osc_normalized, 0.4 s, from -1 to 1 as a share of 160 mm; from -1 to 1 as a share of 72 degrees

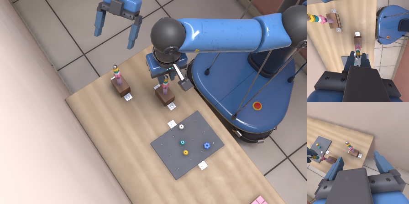R 587 -249 194, 62 30 -72, 43 -90 0, 94. L 552 -66 178, 0 0 -100, -93 38 0, 22. Base. Camera 795 181 1002, -19 -25 -95, -76 66 -2

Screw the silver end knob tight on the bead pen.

[0.000, 0.000, 0.000, 0.000, 0.000, 0.000, -1.00, -0.002, -0.002, 0.000, 0.000, -0.001, 0.662, 0.53, 0.000, 0.000, 0.000]
